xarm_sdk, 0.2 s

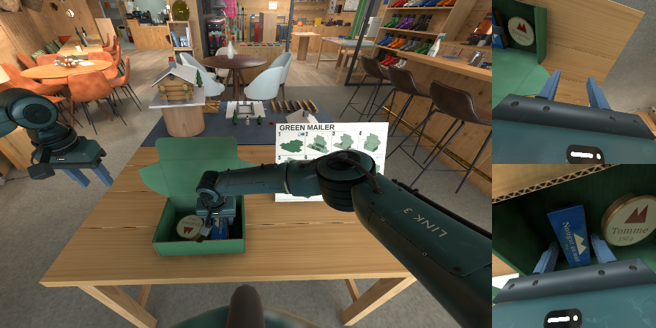R 489 86 42, 18 0 -98, -4 100 -1, 62. L 467 385 247, 14 0 -99, -3 100 0, 50. Base. Head 0 39. Camera 115 0 588, 78 0 -63, 0 -100 0
right.set_servo_cartesian([488.6, 86.4, 41.7, -179.5, 10.2, -177.8])
right.set_gripper_position(482)
left.set_servo_cartesian([467.1, 385.0, 246.8, -179.8, 8.0, -178.0])
left.set_gripper_position(388)
base.move(0.0, 0.0, 0.0)
head.move(0.0, 38.9)

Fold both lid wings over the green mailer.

right.set_servo_cartesian([478.6, 84.5, 96.6, -179.0, 10.2, -177.2])
right.set_gripper_position(389)
left.set_servo_cartesian([481.1, 374.4, 247.8, -179.8, 8.0, -190.5])
base.move(0.0, 0.2, 0.0)
head.move(-0.1, 38.9)
